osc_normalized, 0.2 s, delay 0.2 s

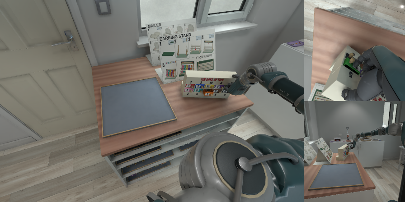R 129 -777 952, 56 -73 -38, -23 30 -93, 38, tips 16 10 125, 15 83 125, 6 43 75, -10 40 66, -21 39 60. Base. Head -50 48. Camera 99 -64 1429, 43 -51 -74, -77 -64 0

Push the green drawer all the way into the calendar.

[0.006, -0.007, -0.003, -0.070, -0.055, 0.003, 0.54, -0.002, -0.008, -0.004, 0.001, 0.006, 0.000, 0.000, 0.000, 0.000, 0.000, 0.000, 0.000, 0.000, 0.000, 0.000, 0.000, 0.000, 0.000, 0.000, 0.000]
